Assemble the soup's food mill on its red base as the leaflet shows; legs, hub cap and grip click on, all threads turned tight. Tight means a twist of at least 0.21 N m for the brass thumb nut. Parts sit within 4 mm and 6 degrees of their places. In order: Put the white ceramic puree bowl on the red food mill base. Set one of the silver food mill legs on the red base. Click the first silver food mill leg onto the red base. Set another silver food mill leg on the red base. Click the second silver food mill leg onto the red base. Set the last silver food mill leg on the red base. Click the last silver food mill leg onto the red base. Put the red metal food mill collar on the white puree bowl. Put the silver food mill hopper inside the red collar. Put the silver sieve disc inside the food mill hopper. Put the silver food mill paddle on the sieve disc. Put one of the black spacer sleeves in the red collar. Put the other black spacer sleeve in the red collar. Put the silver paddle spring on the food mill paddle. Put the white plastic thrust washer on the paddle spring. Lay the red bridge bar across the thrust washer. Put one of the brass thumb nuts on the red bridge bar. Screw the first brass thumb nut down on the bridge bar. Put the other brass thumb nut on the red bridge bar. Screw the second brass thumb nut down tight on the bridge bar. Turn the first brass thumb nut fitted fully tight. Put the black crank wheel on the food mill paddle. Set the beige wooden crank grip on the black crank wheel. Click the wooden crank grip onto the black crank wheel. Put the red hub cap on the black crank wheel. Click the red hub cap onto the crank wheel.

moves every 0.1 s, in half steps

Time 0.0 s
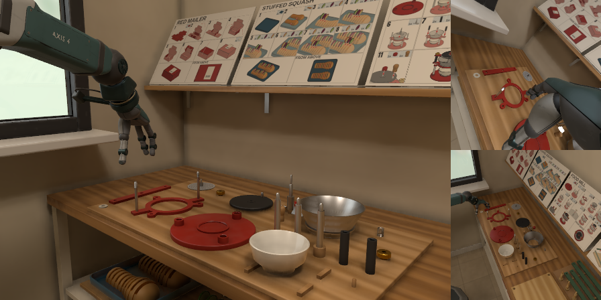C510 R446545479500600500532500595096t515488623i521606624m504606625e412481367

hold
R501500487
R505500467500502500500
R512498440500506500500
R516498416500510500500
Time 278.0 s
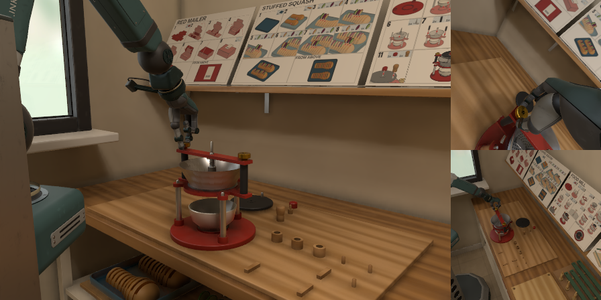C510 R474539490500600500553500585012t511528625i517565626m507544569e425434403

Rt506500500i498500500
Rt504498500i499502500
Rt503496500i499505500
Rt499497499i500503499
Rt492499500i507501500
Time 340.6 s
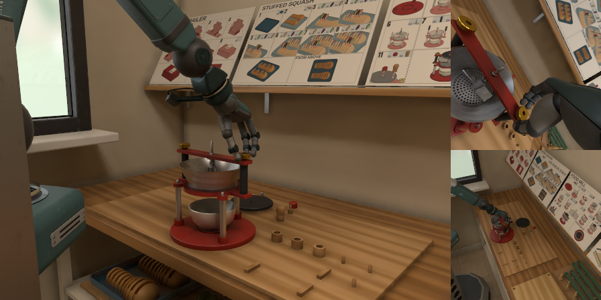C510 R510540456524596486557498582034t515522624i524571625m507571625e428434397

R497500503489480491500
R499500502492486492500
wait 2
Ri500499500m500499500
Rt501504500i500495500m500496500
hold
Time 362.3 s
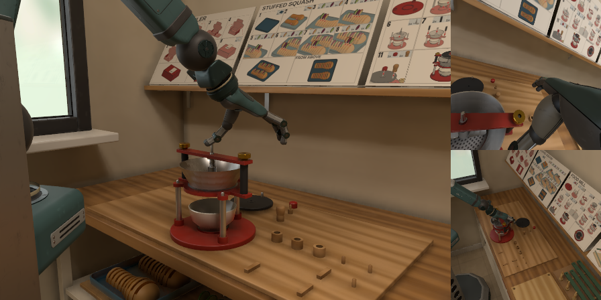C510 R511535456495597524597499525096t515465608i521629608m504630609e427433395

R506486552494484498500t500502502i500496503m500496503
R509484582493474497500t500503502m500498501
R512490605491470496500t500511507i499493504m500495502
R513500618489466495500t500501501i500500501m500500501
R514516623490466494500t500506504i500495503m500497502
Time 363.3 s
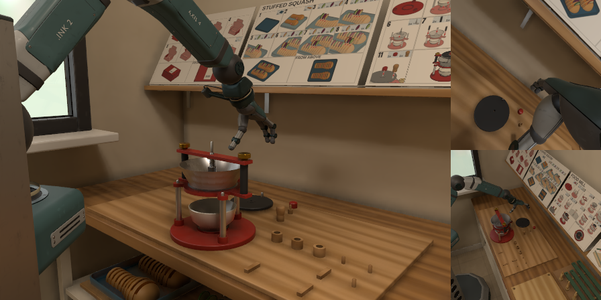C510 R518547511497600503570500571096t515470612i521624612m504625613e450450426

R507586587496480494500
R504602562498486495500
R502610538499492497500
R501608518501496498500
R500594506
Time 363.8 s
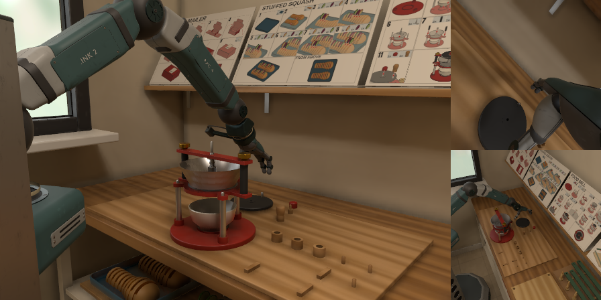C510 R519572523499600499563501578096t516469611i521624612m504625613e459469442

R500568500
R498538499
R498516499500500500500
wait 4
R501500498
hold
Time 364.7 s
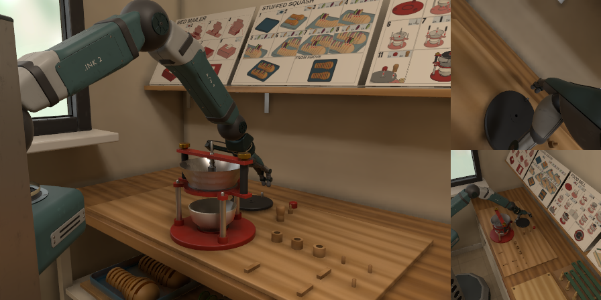C510 R519582523500600500563500578096t516469611i521624612m504625613e461474445

hold
R502498501
hold
R500500500
R498506499
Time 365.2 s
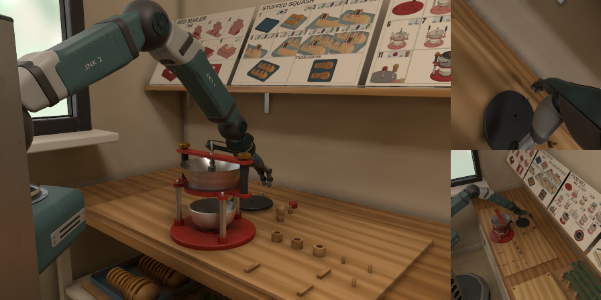C510 R519582523500600500563500578096t516469611i521624612m504625613e461474445

R498518499
R500528500
R501534503
R500534500
R498528499
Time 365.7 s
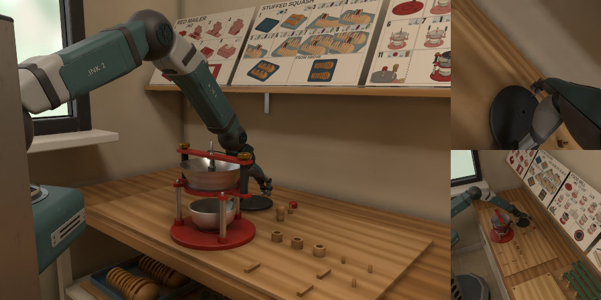C510 R519590523500600500563501578096t516469611i521624612m504625613e463479447

R500516500
R500506500
hold
R500500500t500503502i500496503m500496503
Rt500509507i500489509m500489509
Rt500511507i500489508m500489508
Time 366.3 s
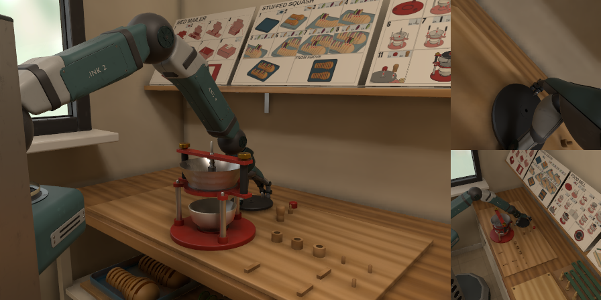C510 R519591523500600500563500578096t516472614i521620615m504622616e463480447

Rt500509505i500487508m500488508
Rt500499500i500496502m500498500
Rt500499499i500494502m500497499
Rm500498499
Rt500507502i500493503m500494502
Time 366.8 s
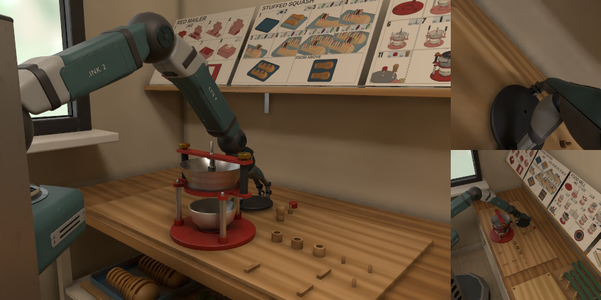C510 R519591523500600501563499578096t516474615i521614619m504618618e463480447

Rt500507503i500493503m500494503
Rt500507503i499492504
Rt500507503i499490504m500494503
Rt500507503i499489504m500493502
R499498497
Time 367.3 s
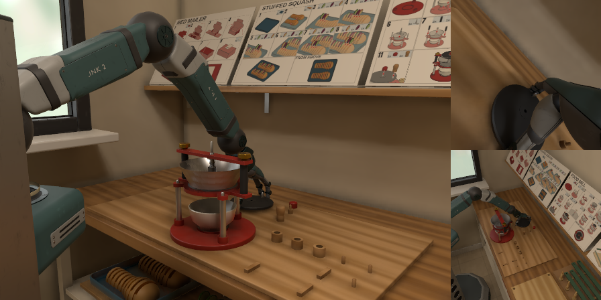C510 R519591523501600501563499578096t516477617i521615620m504617619e463480447

R499492497t500509503i499488504m500493502
R498486499
R498478499
R500466500
R500450500
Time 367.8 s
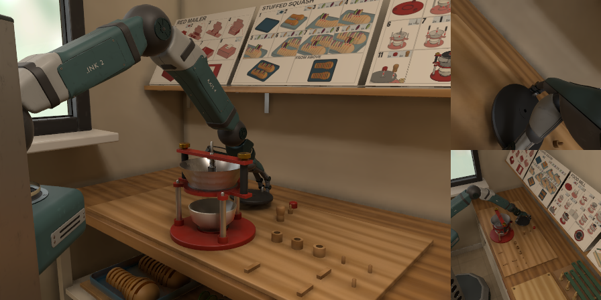C510 R519584523500600500563500578096t517478617i521615619m504616620e462476446

R500424500
R500398500
R496384494t498508503i500487505
R493380486
R486382472
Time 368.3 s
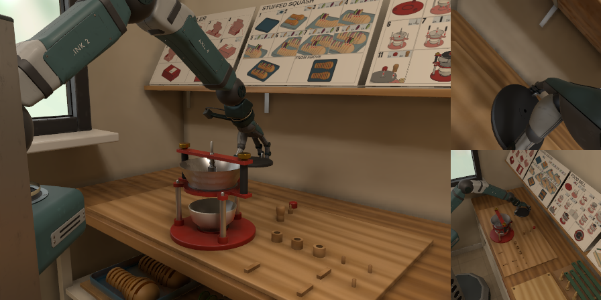C510 R518556521500600500563500578096t515478617i522615619m504615620e455462438

R477388458500502500500
R465402438
R457418421499504502500
R452438408499504502500
R447454400500504500500
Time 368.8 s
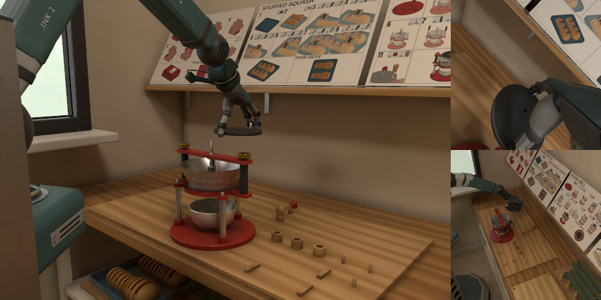C510 R507533501500600501565499576096t515478617i522615619m504615620e442443419

R445468394497506501500
R443478392497506501500
R449488400497506501500i499487505m501496501
R456496414497506501500
R470512442
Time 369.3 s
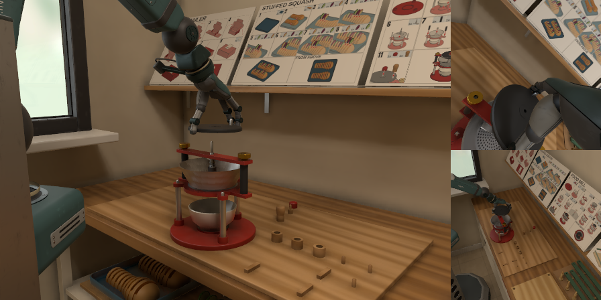C510 R493529476500600500569499572096t515478617i522615620m504615620e424433398

R485524468
R495520485499502502500
R500508496
hold
hold
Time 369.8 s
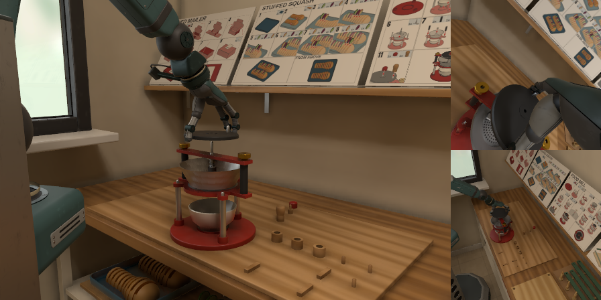C510 R492533473500600500570500572096t515478617i522615620m504615620e423433396

R502500501502500496500t501509503i498487505
R501502498504500495500
R501502498
R500504500501500498500
hold
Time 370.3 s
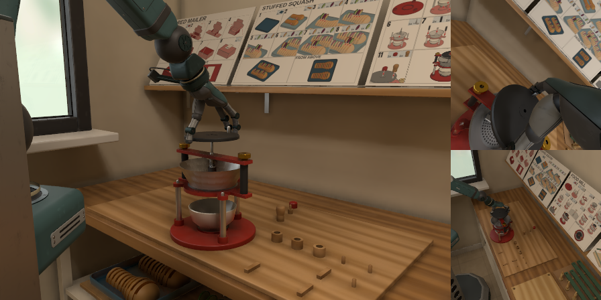C510 R492533473502600502569497572096t517478617i521615620m504615620e423433396

R500502500
R500506500t498509503
R500514500
R500522500
R500528500
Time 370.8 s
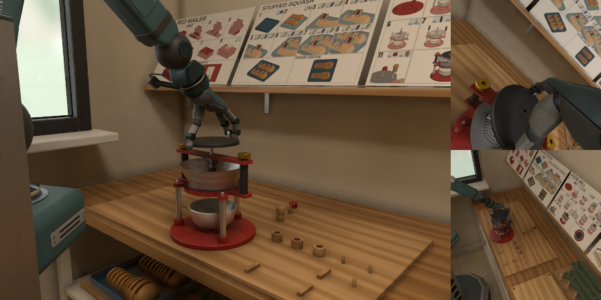C510 R492536473502600502569497572096t516478617i521615620m504615620e424433397

R500528500
R500522500
R498512499
hold
R500502500
hold
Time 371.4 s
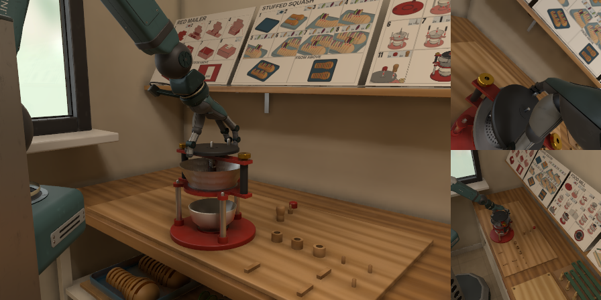C510 R492541473502600502569497572096t516477617i521615620m504616620e426434399

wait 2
R500500500t500508504i500490504m501497501
Rt500502501i500497501m500499500
Rt497500499i500501499m500501499
Rt505497498i500504498m500504498
Rt501495497i499505497m500505497
Rt499489490i499513488m500511491
Rt497492493i500509491m500508493
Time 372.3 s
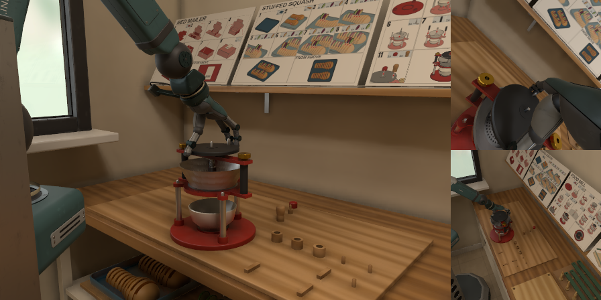C510 R492541473502600502569497572096t517470613i521622615m504622616e426434399

Rt498497497i500505495
R500498500t500501501i500499500
R500488500
R500474500
R498460499
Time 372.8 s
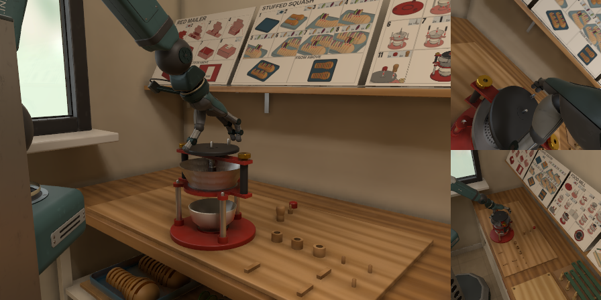C510 R493539473502600502569497572096t515467610i521626610m504627611e425433398

R498452499
R500460500
R502470501
R500484500
hold
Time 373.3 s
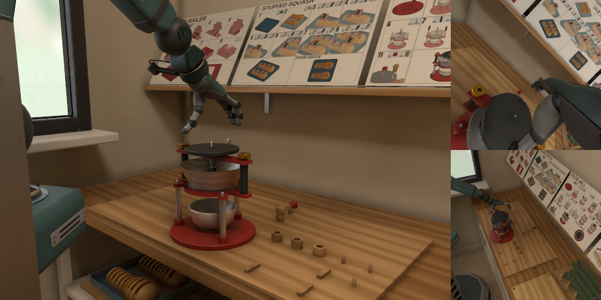C510 R492529473502600502569497572096t515467610i521626610m504627611e421433394

hold
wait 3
Ri500499501m500499500
Rt500504504i501495505m500496503
Rt500511509i502489510m501490508
Rt499517511i503483512m502486511
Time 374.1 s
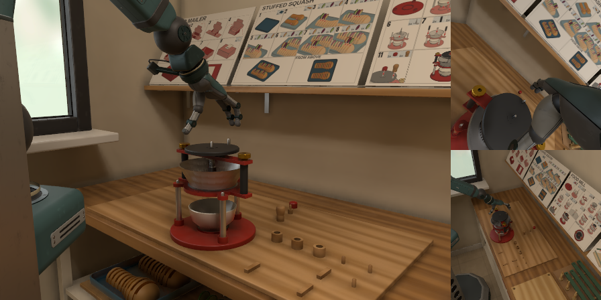C510 R492529473502600502569497572096t515471614i522622615m504623614e421433394

Rt500516509m502484511
Ri501489505m501488507
hold
hold
hold
hold
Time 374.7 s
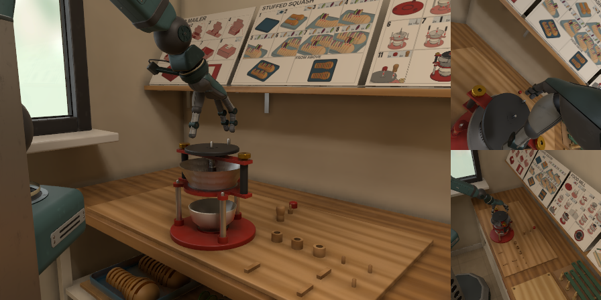C510 R492529473502600502569497572096t515487623i524606624m506606625e421433394

R518502508499502502500t500512501i500490501m500493500
R540506519497504503500t500517502i500485501m500488500
R566510530496506505500t500515501i500486501m500488500
R587514536493508506500t500512500i500488500m500488500
R600514542492508508500t500511500i500488500m500488500
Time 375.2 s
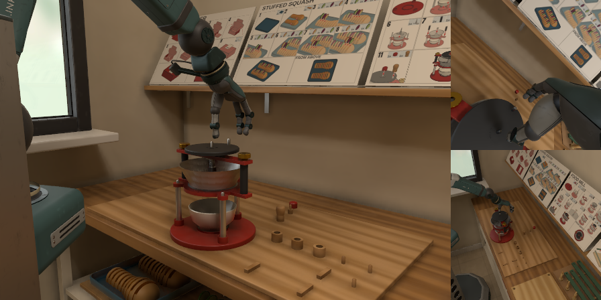C510 R505531479498600498573502569071t515505625i524589626m506593625e432435403

R607516545492508508500t500511500i500489500m500488500
R609524546492508508500t500511500i500489500m500488500
R605536544493506506500t500510500i500495500m500488500
R587562534496504505500t500502500i500494500m500495500
R563586524497504503500t500502500m500495500
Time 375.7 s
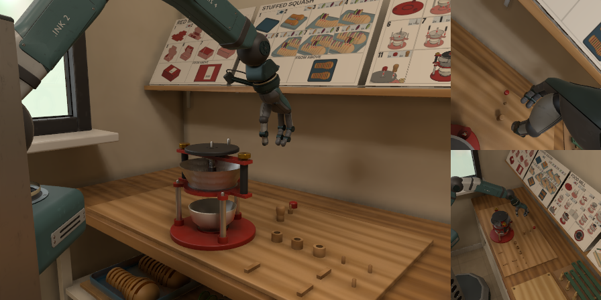C510 R532540490490599491576513564040t515519625i524575626m506575626e455450421

R536604513i500498500m500498500
R514612504t500506499i500497499m500496499
R502608501t500502499i500498499m500499499
R500598500500500500500t500501500i501500500m500499500
R500574500i500501500
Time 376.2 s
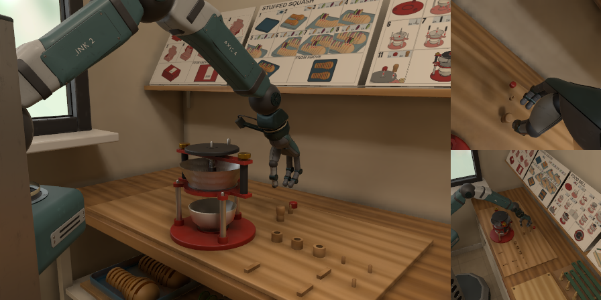C510 R537566492489599491576514563034t515522624i524571625m506572625e466464429

R498548499
R499522497
R500506500
R500500500
hold
R500502500
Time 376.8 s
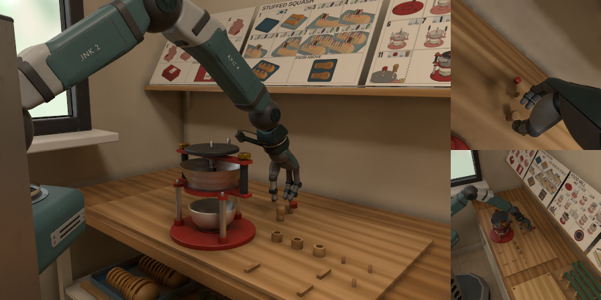C510 R537575492489599491576514563035t515522624i524572625m506572625e468467431

R500516500
R498532499
R498536499502502501500
R500530500
R499518497
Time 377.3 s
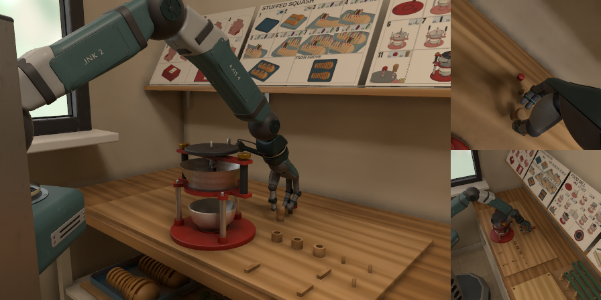C510 R537582492489599491577514562035t515522624i524572625m506572625e470470432

hold
R500498500
Rt500505500i500497501m500495500
hold
Rt500505500i500496500m500495500
